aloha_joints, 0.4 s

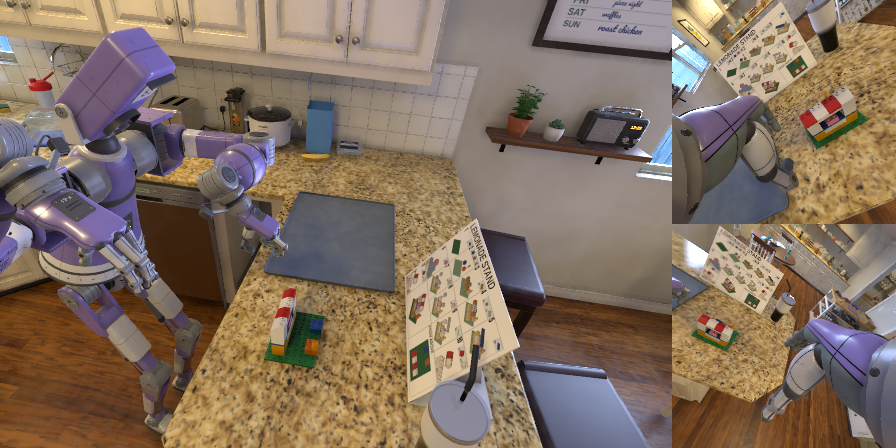R joints 104 71 -29 115 -93 113 -144, 382 -334 388, 0 0 -100, 100 0 0, 96, tips 15 -12 123, 21 106 124, 4 106 125, -13 107 122. L joints 109 18 -82 108 55 -100 90, 483 -24 186, -1 1 -100, -99 -11 0, 32, tips 16 -15 108, 16 -79 109, 7 -44 74, -10 -40 66. Torso joints 485. Base. Camera 781 -641 782, -15 80 -58, 97 24 8
[1.895, 0.322, -1.429, 1.893, 0.962, -1.749, 1.571, 0.33, 0.016, -0.015, 0.108, 0.016, -0.079, 0.109, 0.007, -0.044, 0.074, -0.010, -0.040, 0.066, 1.809, 1.245, -0.511, 2.011, -1.629, 1.973, -2.507, 1.00, 0.015, -0.012, 0.123, 0.021, 0.106, 0.124, 0.004, 0.106, 0.125, -0.013, 0.107, 0.122, 0.485, 0.000, 0.000, 0.000]

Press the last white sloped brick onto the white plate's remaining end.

done
